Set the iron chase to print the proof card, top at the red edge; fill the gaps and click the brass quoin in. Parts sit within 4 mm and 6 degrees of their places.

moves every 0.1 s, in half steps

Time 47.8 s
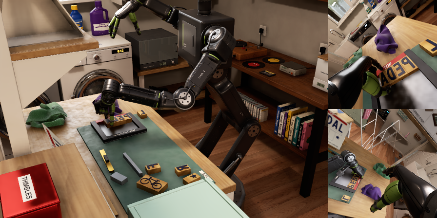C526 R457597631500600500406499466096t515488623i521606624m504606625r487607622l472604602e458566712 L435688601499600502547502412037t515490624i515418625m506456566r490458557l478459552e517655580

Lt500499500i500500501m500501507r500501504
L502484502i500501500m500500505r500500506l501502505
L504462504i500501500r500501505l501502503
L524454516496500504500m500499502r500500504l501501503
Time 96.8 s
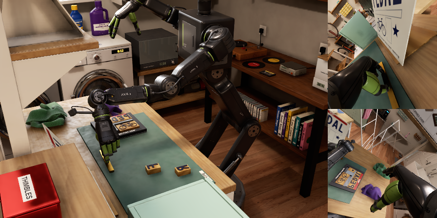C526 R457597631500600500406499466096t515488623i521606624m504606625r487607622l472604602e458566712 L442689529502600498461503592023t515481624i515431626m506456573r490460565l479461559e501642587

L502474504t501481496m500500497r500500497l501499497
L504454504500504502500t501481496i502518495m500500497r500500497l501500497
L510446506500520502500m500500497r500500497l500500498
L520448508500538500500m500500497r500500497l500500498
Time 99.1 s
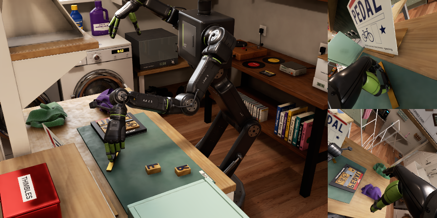C526 R457597631500600500406499466096t515488623i521606624m504606625r487607622l472604602e458566712 L448690532501600498513502599026t515482624i514427625m506455563r490458556l478458551e521661584

Lt500506500m500501505r500501504l501502503
Lm500500506l501502506
Lt500505500m500500506r500501506
L500496504m500500505
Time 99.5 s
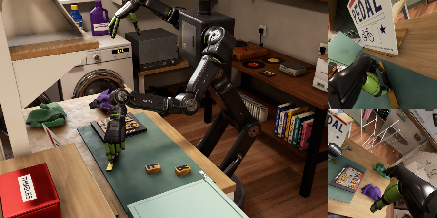C526 R457597631500600500406499466096t515488623i521606624m504606625r487607622l472604602e458566712 L448690532501600498512502599032t515486624i514422625m506456570r490460562l479461557e521661584

L500490504m500501504r500501505l500500502
L500484502t500501500r500500502l500500502
L502478502t500497500m500500502r500500502
L502478502t500499500i501497500
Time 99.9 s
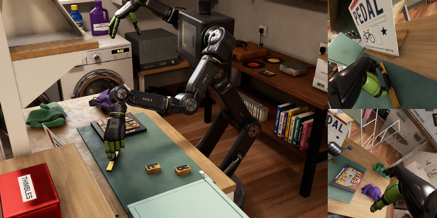C526 R457597631500600500406499466096t515488623i521606624m504606625r487607622l472604602e458566712 L448687532501600498512502599033t515487624i514422625m506456574r490460566l478461559e521660583

L502478502l501500501
L502480502
L502484502i500499500
L500490502
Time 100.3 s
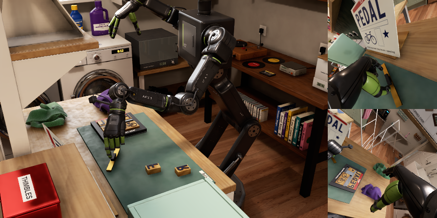C526 R457597631500600500406499466096t515488623i521606624m504606625r487607622l472604602e458566712 L448684532501600498512502599035t515487624i515419625m506456574r490460566l479461559e520660583

hold
hold
hold
L502512504
L502526504498498500500
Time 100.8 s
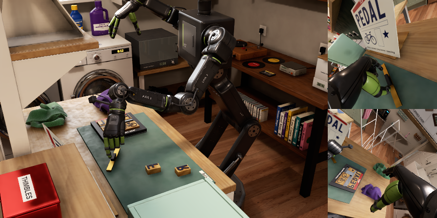C526 R457597631500600500406499466096t515488623i521606624m504606625r487607622l472604602e458566712 L448685532501600498512502599035t515487624i515419625m506456574r490460566l479461559e520660583

L502526502
L502516502t500495500i500505500
L502506504
L502500504t500495500i500505500
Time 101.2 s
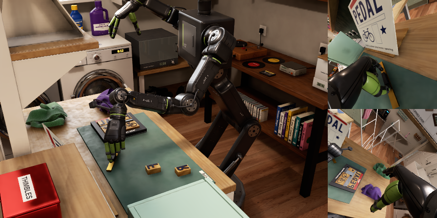C526 R457597631500600500406499466096t515488623i521606624m504606625r487607622l472604602e458566712 L448689532501600497512503599030t515484624i515422625m506456574r490460566l479461559e521661584

Lt500496500i500505500
Lt500497500i500505500
Lt500497500i500505500
Lt500496500i500505500
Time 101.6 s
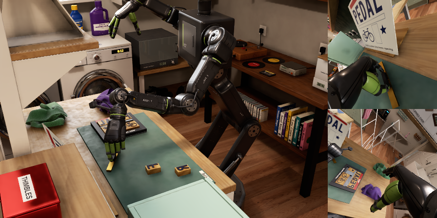C526 R457597631500600500406499466096t515488623i521606624m504606625r487607622l472604602e458566712 L448689532501600497512503599023t515480624i515428626m506456574r490460566l479461559e521661584

Lt500498500i500502500
Lt501492499i501508498m500500498r500500498l500500499
Lt501486497i502515496m500500497r500500497l500500497
L502494502t501483497i502517496m500500497
L502476502t501482496i502517496m500500497r500500497l501500497
L502454506500502502500m500500497r500500497
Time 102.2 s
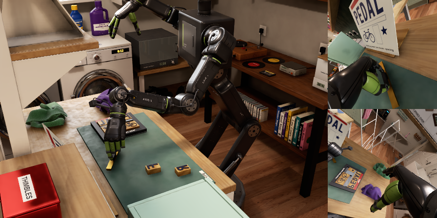C526 R457597631500600500406500466096t515488623i521606624m504606625r487607622l472604602e458566712 L448687532501600497512503599021t515479624i516430625m507456570r490460562l479460556e521661584

L504436528500514502500m500500497l501499498
L510432554500532500500m500500497r500500497l500500498
L514452584500550500500
L518476606500564500500m500500497r500499497l500500498e550532502
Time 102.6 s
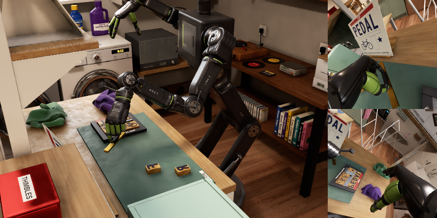C526 R457597631500600500406500466096t515488623i521606624m504606625r487607622l472604602e458566712 L450676546499600497540503592021t515479624i516430625m507456567r490460559l479460554e525663583

L518494618500570498500e556534504
L518502616500570498500m500500497r500499498l500499498e550530506
L516510608502566500500e546526508
L514514594502558500500
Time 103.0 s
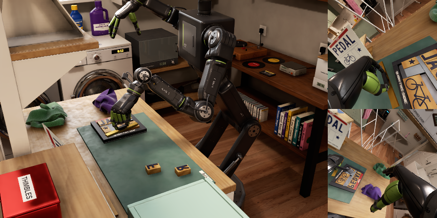C526 R457597631500600500406499466096t515488623i521606624m504606625r487607622l472604602e458567712 L454677570498600498579503561021t515479624i516430625m507456564r490459557l478459552e537670585

L510516570502542500500m500499499r500499499l500499499
L508514546502526498500
L504508524502514500500
Lr499498499
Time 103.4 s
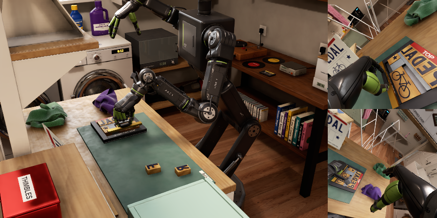C526 R457597631500600500406499466096t515488623i521606624m504606625r487607622l472604602e458567712 L455680578498600499589502546022t515479624i516430625m507455563r490458556l478458551e542673586

L502498502500500500500
hold
hold
L500506500498498500500
L500516500
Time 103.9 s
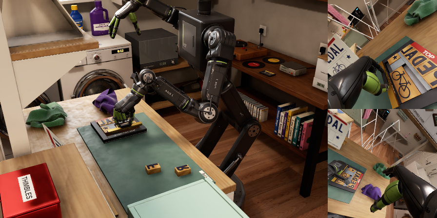C526 R457597631500600500406499466096t515488623i521606624m504606625r487607622l472604602e458567712 L455681578499600498588502547022t515479624i516430625m507455563r490457556l478458551e542673586

L500516502498498500500
L500510504
L498504508
L496500514
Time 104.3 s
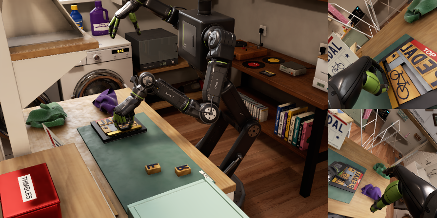C526 R457597631500600500406499466096t515488623i521606624m504606625r487607622l472604602e458567712 L455684578499600498588502547022t515479624i516430625m507455563r490457556l478458551e543674587

L494496516
L494496516
L494496516
L494496514
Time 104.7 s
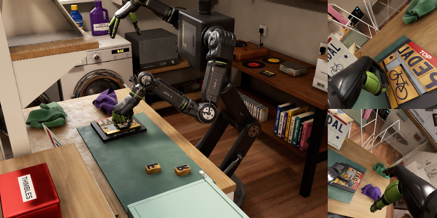C526 R457597631500600500406499466096t515488623i521606624m504606625r487607622l472604602e458567712 L453684581499600498588502547022t515479624i516430625m507455563r490457556l478458551e541674588

L496498506502500494500
L496500500506500490500
L496500498506500492500
L494498498502500496500t503483496
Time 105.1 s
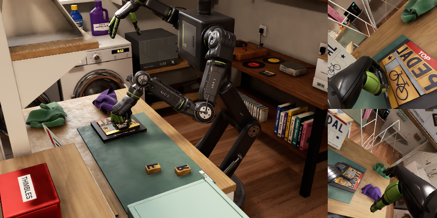C526 R457597631500600500406499466096t515488623i521606624m504606625r487607622l472604602e458567712 L452685581504600501588496547022t515479624i516430625m507455563r490457556l478458551e538673588

L498500502498500500500
L502502504496500504500
L506506504496500506500
L506508502496500508500
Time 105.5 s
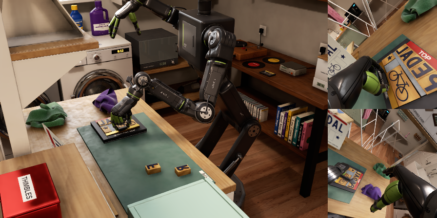C526 R457597631500600500406499466096t515488623i521606624m504606625r487607622l472604602e458567712 L452686581502600499588499547022t515479624i516430625m507455563r490457556l478458551e539674589

L504508502498500506500
L504508502498500504500
L502504502
hold
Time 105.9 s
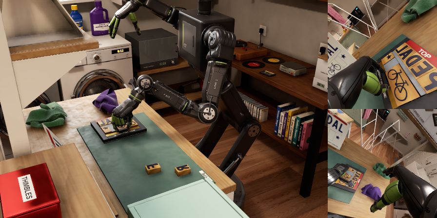C526 R457597631500600500406499466096t515488623i521606624m504606625r487607622l472604602e458567712 L452688581499600497588503547022t516479624i516430625m507455563r490457556l478458551e542675589

hold
L502498502t501487497i501512497
L502496502t500495499i500504499
L502494502t500501500i500499500
L502490502t500503500i500497500
L502486502t500503500
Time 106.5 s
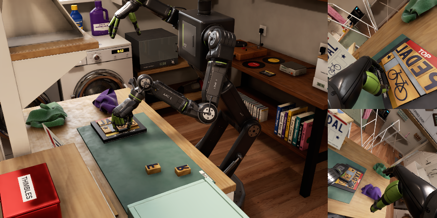C526 R457597631500600500406500466096t515488623i521606624m504606625r487607622l472604602e458567712 L453687581499600497588502547025t516481624i516428625m507455563r490457556l478458551e542675589

L500484502t500495500i500504500m500501511r500503510l501503509
L500484502t500484498i501514497m500501509r500503508l501502507
L500486504t499495500i499504500m500501509r500502508l501502507
L502490504t499497501i499501501
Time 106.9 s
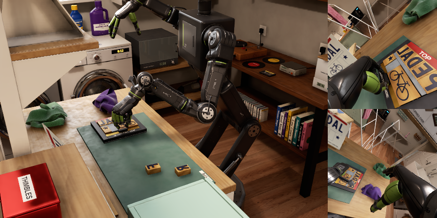C526 R457597631500600500406499466096t515488623i521606624m504606625r487607622l472604602e458567712 L453685581499600497588502547010t515472623i516436624m507456572r490460564l479461558e541674589

Lt500498500i500502500m500500501l500500501
Lt501485496i502515496m500500498r500499498l500499498
L500500502t500499500i500499500m499500501r500500501l500499500
L500504502t500504501i499494501l500500501
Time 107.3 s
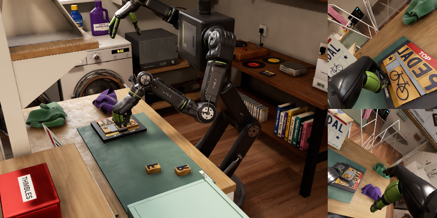C526 R457597631500600500406499466096t515488623i521606624m504606625r487607622l472604602e458567712 L453684581499600497588502547001t516465622i516442623m506457573r490460565l478461558e541674589

L502510502
L502514502
L502516502
L502522502
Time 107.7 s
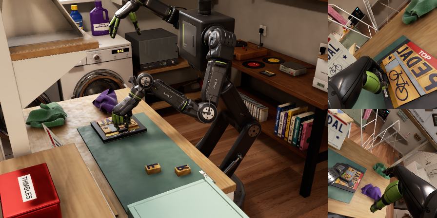C526 R457597632499600499406499466096t515488623i521606624m504606625r487607622l472604602e458566712 L453686582498600497588503547012t515472624i515434625m506457575r490460566l478461560e542674589

L500526500
L500526500t501501501
Li500500501
L502516500
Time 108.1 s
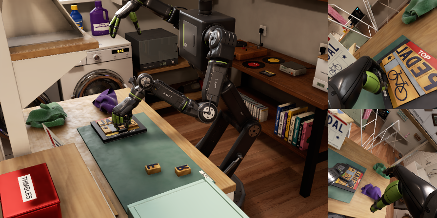C526 R457597632499600499406499466096t515488623i521606624m504606625r487607622l472604602e457567712 L452686582498600497588503547012t514473624i515434625m506457575r490460566l478461560e541675589

L502506500
L502498500t501501501
L502490500t501507501i499493500
L504486502t501513501i499487500
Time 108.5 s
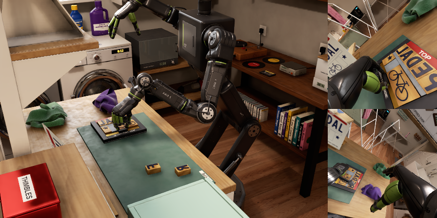C526 R457598631500600500406500466096t515488623i521606624m504606625r487607622l472604602e457567712 L452686581499600498588502547014t515474625i515433626m506457575r490460566l478461560e541674589

L504486504t500512500i499490499
L502488504t500505499
hold
L500498502
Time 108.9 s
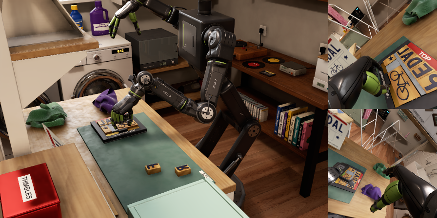C526 R457597631500600500406499466096t515488623i521606624m504606625r487607622l472604602e458566712 L453684581499600497588502547029t516484624i515423625m506457575r490460566l478461560e540674589

L500504502i500501500
L502510502
L502514502
L502514502
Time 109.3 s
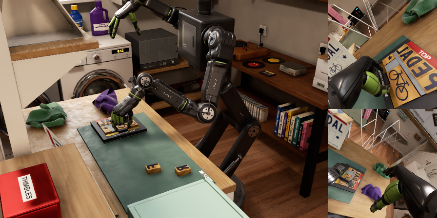C526 R457597631500600500406499466096t515488623i521606624m504606625r487607622l472604602e458567712 L453686581499600497588502547028t516484624i515423625m506457575r490460566l478461560e542675589

L502514502
L500508502
L500502502
Lt499499500
Lt499495500i500504500
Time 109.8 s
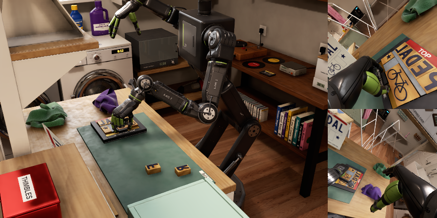C526 R457597631500600500406499466096t515488623i521606624m504606625r487607622l472604602e458567712 L452688581499600497588502547029t515484624i515423625m506457575r490460566l478461560e542675590

Lt500495500
L502500502i500504500
Lt500495500i500504500
Li500504500
Lt500495500i500501500
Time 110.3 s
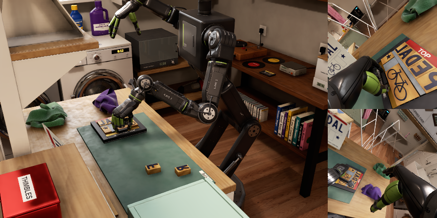C526 R457597631500600500406499466096t515488623i521606624m504606625r487607622l472604602e458567712 L453688581499600498588502547024t515481624i515427625m506457575r490460566l478461560e542675590

Lt500495499i500504499m500499499r500500499
Lt501485497i502514497m500500497r500500497l501500498
Lt502476494i503522494
Lt502475493i503523493m501500497r500500497l501499497
Lt502474493i503524493m501500497r500500497
L502496502m500500497r500500497l501500498
L502494502m500500497r500500497l500500498
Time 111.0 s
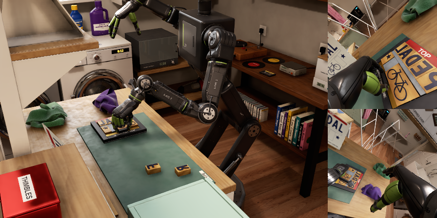C526 R457597631500600500406499466096t515488623i521606624m504606625r487607622l472604602e458567712 L453688581499600498588502547020t515478624i515429625m507457569r490460562l479460556e542675590

L500490502m500500497r500500497l500500498
hold
L502490502m500500497r500499497l500499498
hold
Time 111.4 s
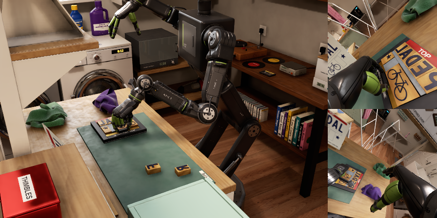C526 R457597631500600500406500466096t515488623i521606624m504606625r487607622l472604602e458567712 L453688581499600498588502547020t515478624i515430625m507457566r490460559l478460554e542675590

hold
L500492502m500499498r500499499l500499498
L500494502t501481495i502519495m500499499
Lt501493499i501506499l501500500
Lt500501500i500499500m500501501r500501501l500501501
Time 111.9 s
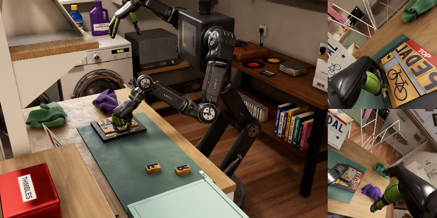C526 R457597631500600500406499466096t515488623i521606624m504606625r487607622l472604602e458566712 L453688581499600497588502547021t515479624i515429625m507456563r490459557l478458551e542675590

Lt500503500i500497500
Lt500504500i500495500
Lt500507500i500491500m500500505r500500502l500500503
Lt500506500i500494500m500500506r500499505l501501503
